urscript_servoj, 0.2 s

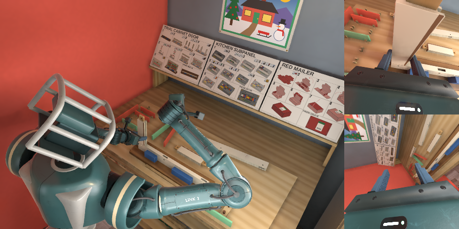R joints 123 65 -70 129 85 -85 -47, 414 -212 533, 84 17 -51, -45 -31 -84, 70. L joints 70 36 -95 106 12 -60 83, 572 89 139, 82 -16 -54, -20 -98 -1, 49. Torso joints 432. Base. Camera -376 -551 1154, 72 35 -61, 45 -89 3
servoj([2.1445, 1.1319, -1.2152, 2.2430, 1.4751, -1.4900, -0.8157]) # right
rq_move(94) # right
servoj([1.2281, 0.6356, -1.6586, 1.8541, 0.2035, -1.0450, 1.4502]) # left
rq_move(141) # left
set_torso([0.432])
set_base([0.000, 0.000, 0.0000])

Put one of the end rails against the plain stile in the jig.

servoj([2.1431, 1.1306, -1.2165, 2.2410, 1.4731, -1.4887, -0.8171]) # right
servoj([1.2192, 0.6325, -1.6590, 1.8439, 0.1880, -1.0374, 1.4561]) # left
rq_move(164) # left
set_base([0.000, 0.000, -0.0001])
